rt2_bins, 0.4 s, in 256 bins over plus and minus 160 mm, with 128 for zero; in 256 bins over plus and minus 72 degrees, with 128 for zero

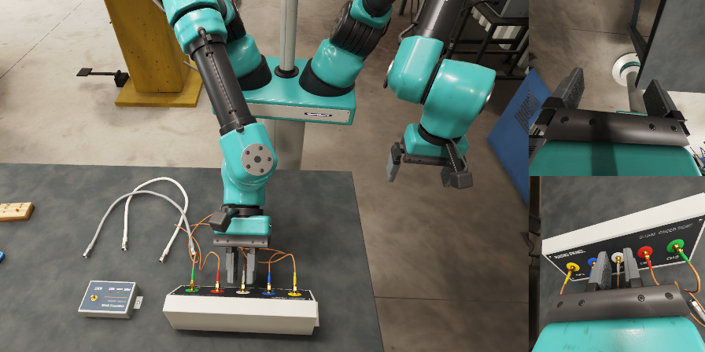R 793 -1 85, 81 9 -58, 5 -100 -7, 22. L 566 314 149, 0 0 -100, 0 -100 0, 94. Camera 1048 82 633, -67 -10 -74, -14 99 -1

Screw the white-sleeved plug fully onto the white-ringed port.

0 92 125 170 127 129 132 195 128 128 128 128 128 128 0
